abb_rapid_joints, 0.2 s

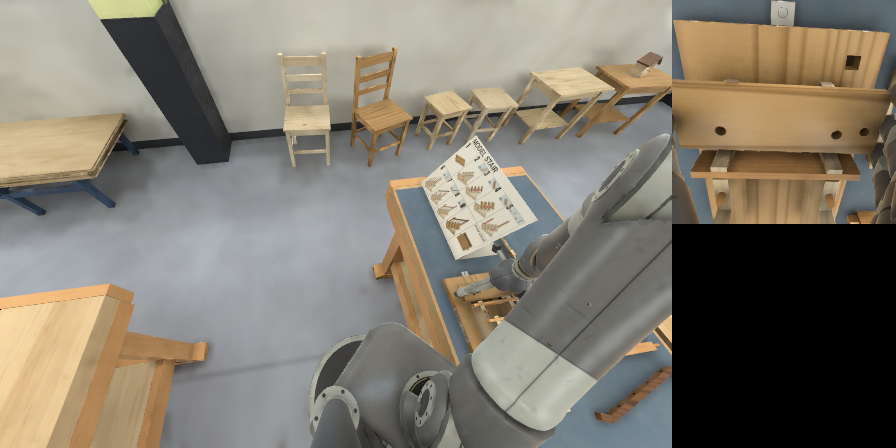R joints -10 34 -19 123 19 29 5, 504 -60 84, 3 -1 -100, 73 -68 3, 152, tips 0 -102 171, 30 94 177, 0 93 176, -30 93 177. Torso joints 872. Base. Camera -5 200 867, 42 33 -84, 62 -78 0
MoveAbsJ [-9.5,34.1,-19.5,123.2,18.9,28.6,5.4], vmax, fine, tool0;
g_MoveTo 152.3;
Set_thumb [0.0,-101.5,170.6];
Set_index [30.3,93.7,176.8];
Set_middle [0.0,93.2,176.4];
Set_ring [-30.3,93.0,176.6];
Set_torso [872.0];
Set_base [0.0,0.0,0.0];

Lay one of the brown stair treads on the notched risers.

MoveAbsJ [-8.6,33.9,-18.8,123.6,19.5,28.0,4.7], vmax, fine, tool0;
Set_thumb [0.0,-85.9,177.5];
Set_index [30.3,86.2,179.9];
Set_middle [0.0,85.3,179.4];
Set_ring [-30.3,83.7,180.0];
Set_base [0.2,0.0,0.0];
